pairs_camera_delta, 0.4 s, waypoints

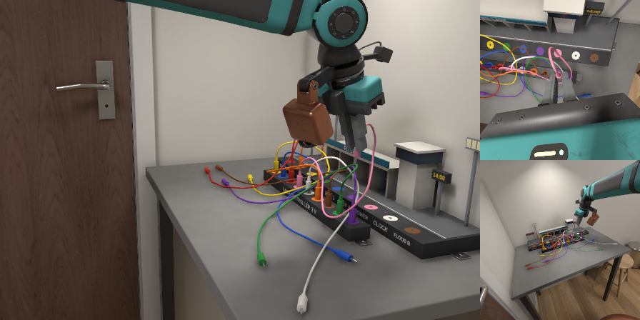R 205 -30 833, 27 85 46, 64 20 -74, 10. Camera 342, 1 -97 -25

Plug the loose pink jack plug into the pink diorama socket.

position x=+24 y=-2 z=+27 rotation rx=+1.3 ry=+2.1 rz=-1.3 grip=-10
